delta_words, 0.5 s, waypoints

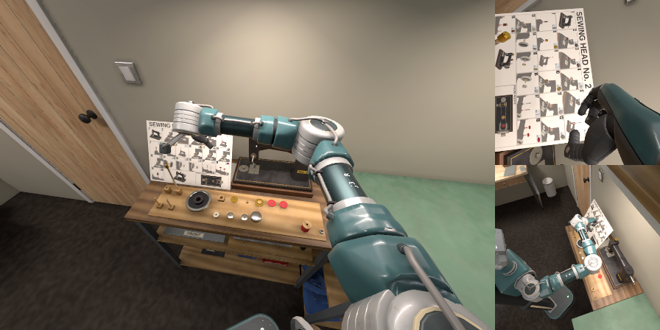R -157 381 521, 35 88 33, -61 -5 79, 15, tips 17 25 106, 17 67 108, 6 43 74, -10 40 66, -21 39 59. Base. Head -21 44. Camera 654, 0 69 72, 100 0 0

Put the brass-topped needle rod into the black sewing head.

R left 150 down 39 near 46 tipaway 11 ccw 22 tipright 10 close 2t499501500i500500500m501500500r500500501l501500500 B500500500
